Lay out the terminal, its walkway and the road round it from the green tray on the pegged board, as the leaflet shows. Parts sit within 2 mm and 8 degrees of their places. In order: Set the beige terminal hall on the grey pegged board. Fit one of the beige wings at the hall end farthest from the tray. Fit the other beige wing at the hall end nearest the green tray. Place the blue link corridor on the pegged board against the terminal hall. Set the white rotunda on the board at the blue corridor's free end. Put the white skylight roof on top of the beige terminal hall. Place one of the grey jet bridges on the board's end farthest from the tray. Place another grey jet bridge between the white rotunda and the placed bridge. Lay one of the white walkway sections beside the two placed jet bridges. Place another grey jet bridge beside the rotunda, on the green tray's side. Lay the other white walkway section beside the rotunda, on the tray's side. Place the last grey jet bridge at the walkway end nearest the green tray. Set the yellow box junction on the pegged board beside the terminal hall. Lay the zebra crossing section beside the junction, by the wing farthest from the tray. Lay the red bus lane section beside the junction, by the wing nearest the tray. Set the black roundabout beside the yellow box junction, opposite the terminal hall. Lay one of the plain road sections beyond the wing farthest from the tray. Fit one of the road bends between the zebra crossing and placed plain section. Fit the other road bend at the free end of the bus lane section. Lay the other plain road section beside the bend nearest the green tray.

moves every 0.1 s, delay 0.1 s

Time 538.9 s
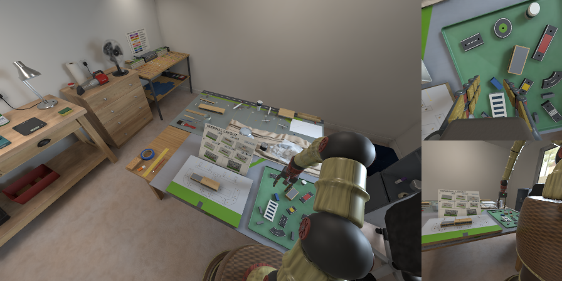C547 R625733358499600500576501435059e594576306

R549505491500516499500
R541514492500512499500
R530521493500507499500
R516521496500503499500
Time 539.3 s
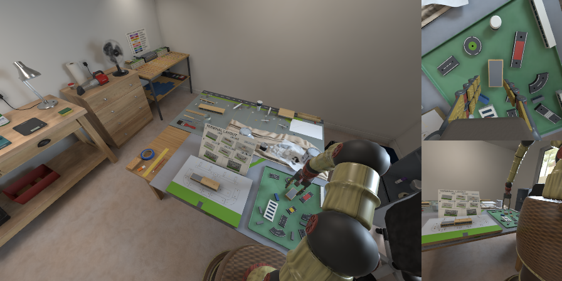C547 R644738355499600500561501420059e606582304

R506515499
R499507499
R498501499
hold
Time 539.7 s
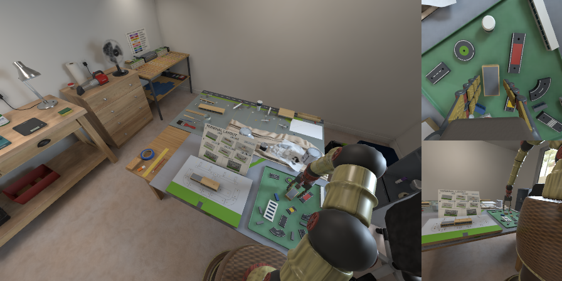C547 R647744354500600500559500420059e610588305

hold
hold
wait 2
R497498500
hold
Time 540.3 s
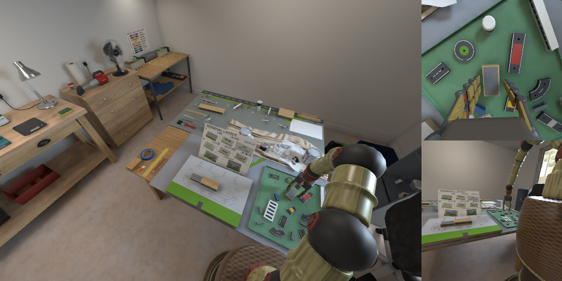C547 R647744354500600500560500420059e610588305

hold
hold
R499506499
R498514499
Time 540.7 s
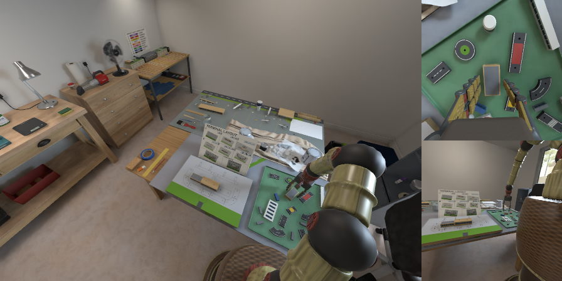C547 R646744355500600500560500420059e610588305

R498515499
R499511500
R499507499
R499505499
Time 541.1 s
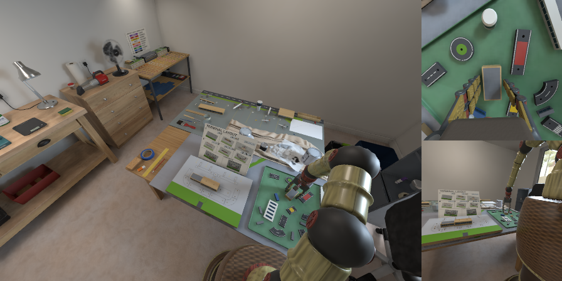C547 R646750355500600500560500420059e611593307

hold
R499500499
R500498499500500500477
R499498499
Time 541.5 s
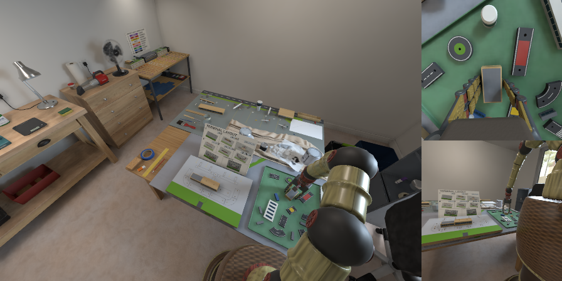C547 R646752355500600500560500420059e611594308

hold
hold
hold
hold
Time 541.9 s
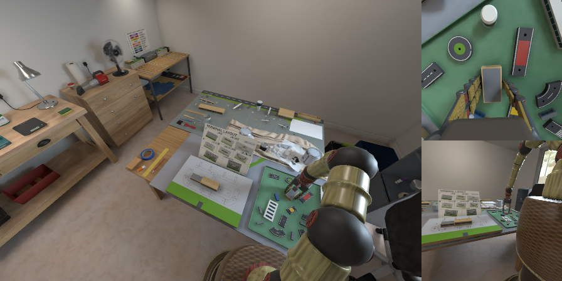C547 R646752355500600500560500420053e611594308

hold
hold
hold
hold
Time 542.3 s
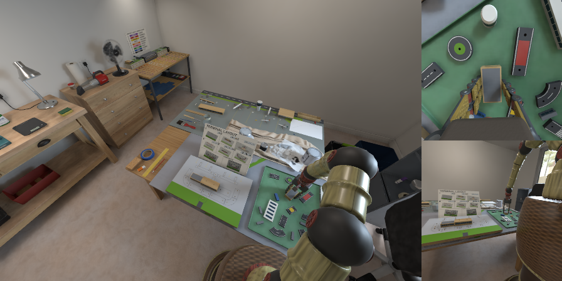C547 R646752355500600500560500420045e611594308

hold
hold
R499486499
R497472499500501500500
R491459500500505499500
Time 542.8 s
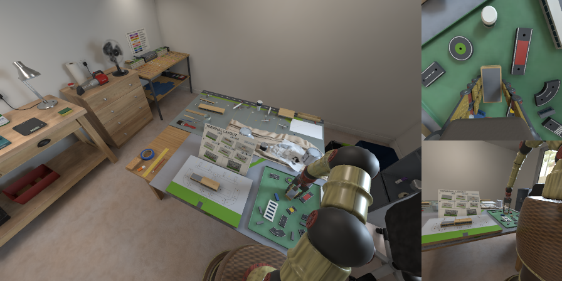C547 R646749354500600500559500420045e611593307

R480456499499508500500
R467463500499511500500
R456475501500513501500
R449488501500515501500
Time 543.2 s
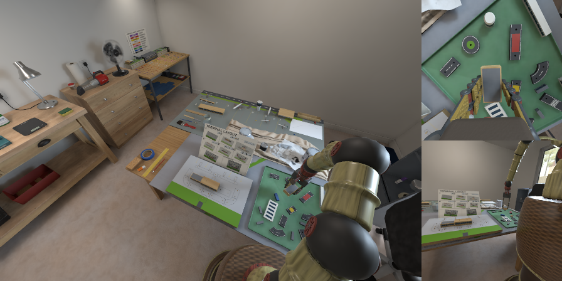C547 R636733355501600500548500412045e603579304

R446495502500515501500
R445499501499515501500
R446498501500514500500
R445498500500514500500
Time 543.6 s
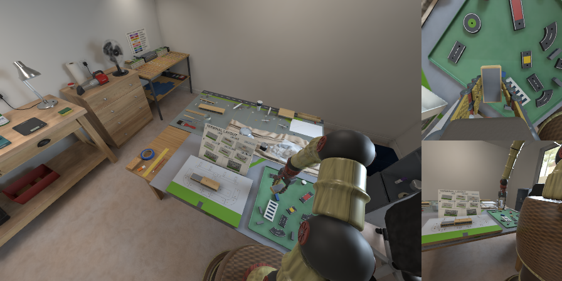C547 R614731356501600500528499404045e591573304

R445498500500515501500
R445498501500515501500
R446498502501515501500
R446499501500514501500
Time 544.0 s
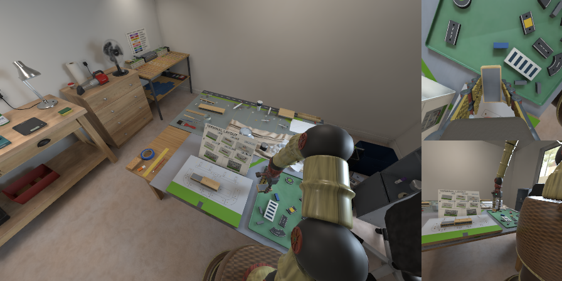C547 R591731357501600500507499400045e578570306

R447498501500514501500
R447499501500515501500
R446499501501515501500
R446498501501515501500
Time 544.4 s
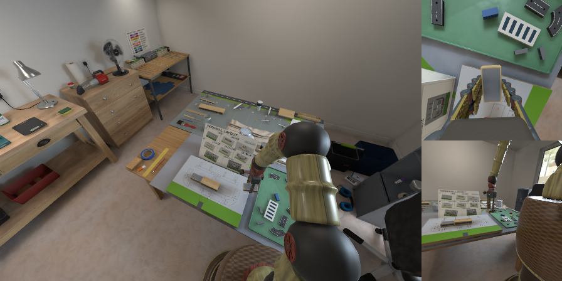C547 R568731357501600499485500401045e564569308

R447498501500515501500
R447499501500514501500
R448500502500513501500
R452503502500510501500
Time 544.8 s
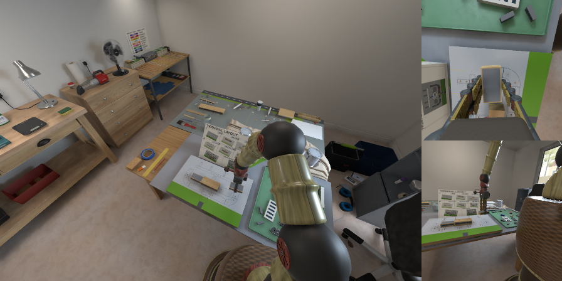C547 R545731358502600500464500407045e551569308

R460508502500507502500
R475516500
R488521501501501501500
R497522500
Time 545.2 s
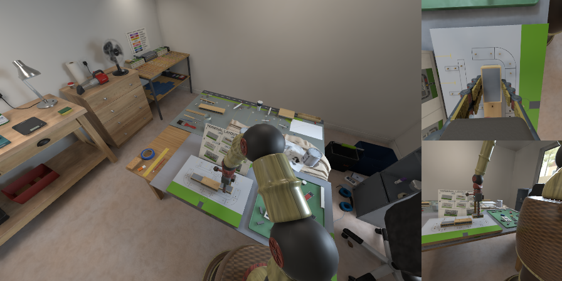C547 R531737359501600499456499410045e541573310

R500518500
R501510499
hold
hold
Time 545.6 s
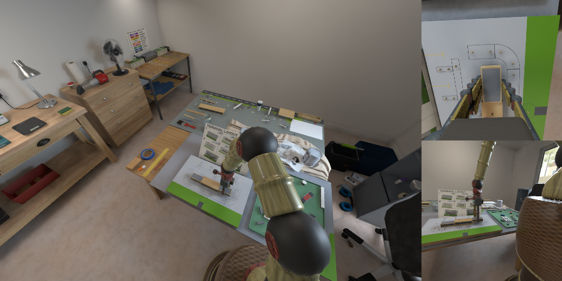C547 R530744359501600500456500410045e540579314

hold
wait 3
R501498499
R502498498
hold
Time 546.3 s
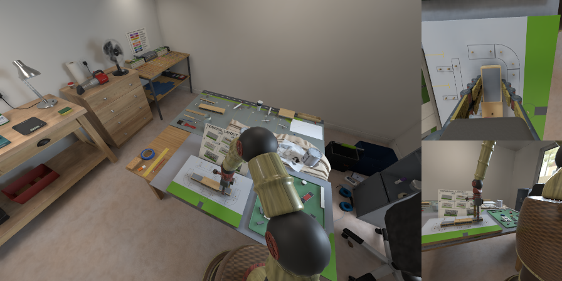C547 R531744359501600500456500410045e540579314

R502498499
hold
hold
hold
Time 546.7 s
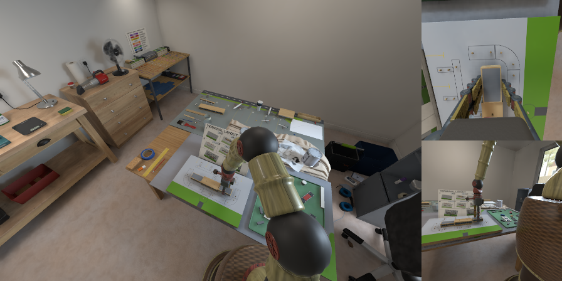C547 R531744359501600500456500410045e540579314

R500499500500500501500
R500499501
R500500501501500501500
R500500501
R500501500
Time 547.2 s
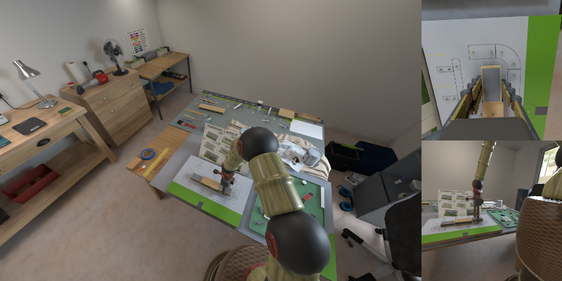C547 R531744359500600500456500410045e540579315

R500501500
R501501499
R501501499
R501502499
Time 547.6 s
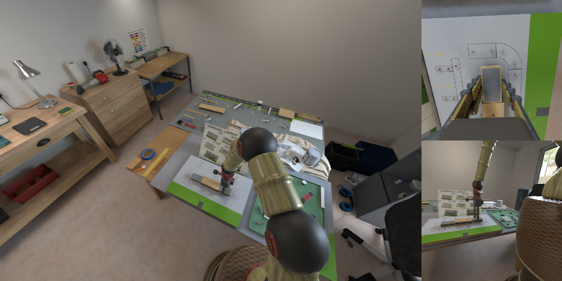C547 R531745360499600500456500410045e540580315

R501502499
R501503500
R501502500
hold
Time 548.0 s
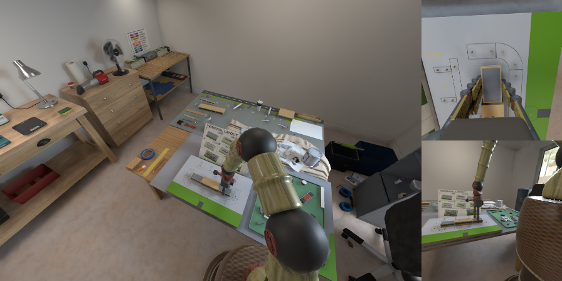C547 R531747360499600500456500410045e540582316

R501498499
hold
hold
hold
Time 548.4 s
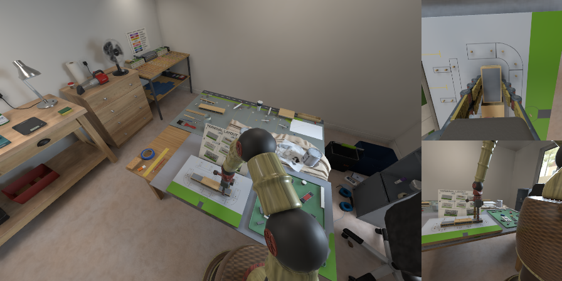C547 R531747360499600500456500410045e540582316

hold
hold
R501498500500500500510
R501498500500500500509
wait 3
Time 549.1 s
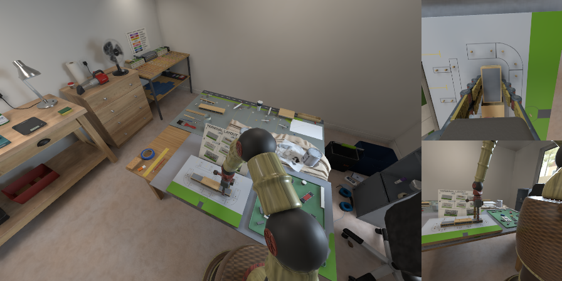C547 R531747360499600500456500410046e540582316

hold
hold
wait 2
R501497498
R501485498
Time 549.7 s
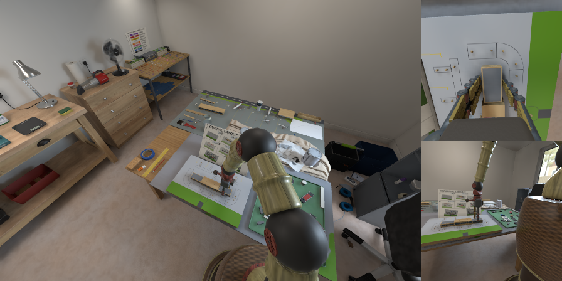C547 R531747360499600500456500410054e540582316

R501473499
R504468500
R511473498500497500477
R526480497500487500500
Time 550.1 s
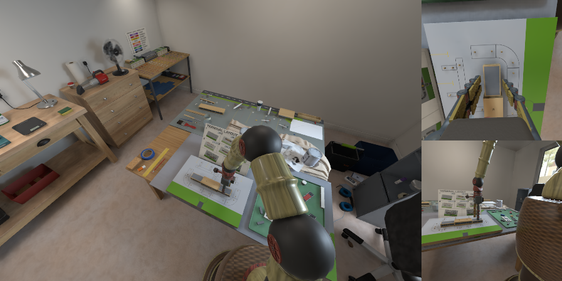C547 R531738359499600501456500410054e541575312

R542487495499477500500
R552493494499469500500
R556496494500464500500
R557498493500462499500
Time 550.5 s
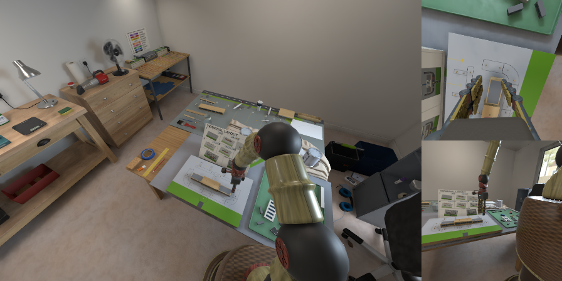C547 R547733358499600500485500401044e551570309

R557498493500461499500
R556498494500461499500
R557499494500461499500
R557499494500461498500
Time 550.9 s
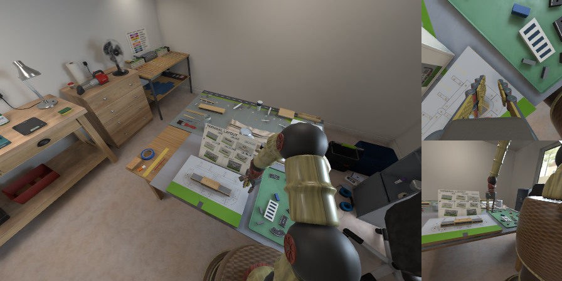C547 R570732356498600500540500408031e565570307

R558499494501461498500
R557498494501461499500
R557499494500461499500
R556503495500462499500
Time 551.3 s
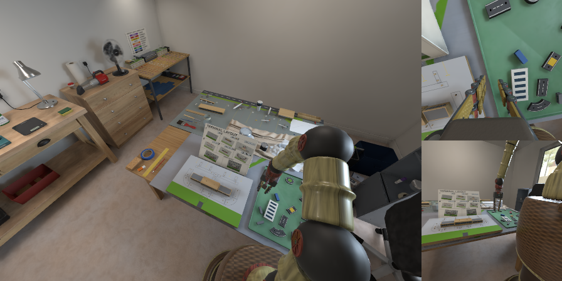C547 R594733353499600500584501445031e579571305

R553509494500463499500
R543518496501470499500
R530525497501479498500
R515525498500488498500
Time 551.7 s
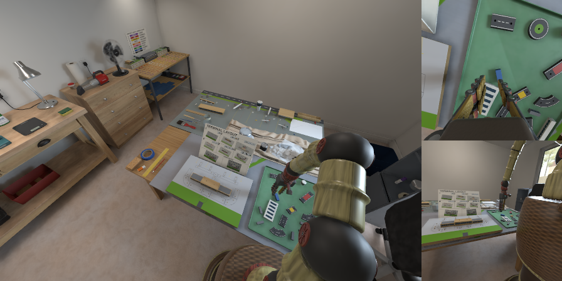C547 R616737351498600500600502493031e592576305

R505518500
R500509500
hold
hold
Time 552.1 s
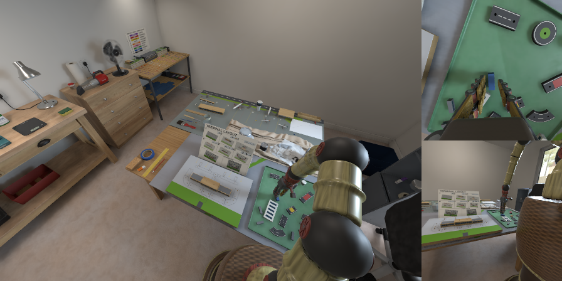C547 R620745351500600500600500504031e596583307

hold
hold
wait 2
R498498499
hold
